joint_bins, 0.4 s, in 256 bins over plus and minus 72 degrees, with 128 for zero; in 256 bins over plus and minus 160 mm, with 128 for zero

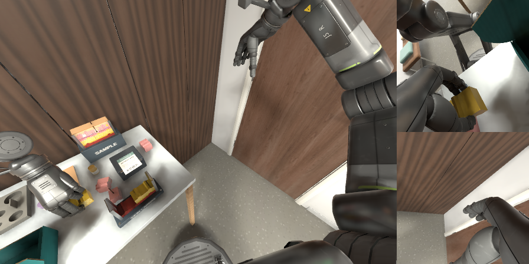R joints 108 49 -65 86 -104 98 -147, 523 -294 1283, 0 0 -100, 100 0 0, 96, tips 15 -12 123, 21 106 124, 4 106 125, -13 107 122, -28 104 102. L joints 104 72 -111 108 121 -89 -116, 323 326 983, 15 -1 -99, 83 55 12, 38, tips 15 -22 124, 23 -75 125, 5 -75 125, -10 -43 56, -22 -42 51. Torso joints 337. Base. Camera 79 -19 1434, 71 -18 -68, -24 -97 0

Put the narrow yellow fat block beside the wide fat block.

128 128 128 128 128 128 128 255 128 128 128 128 128 128 128 128 128 128 128 128 128 128 128 129 111 131 139 134 140 149 62 128 128 128 128 128 128 128 128 128 128 128 128 128 128 128 127 128 128 128
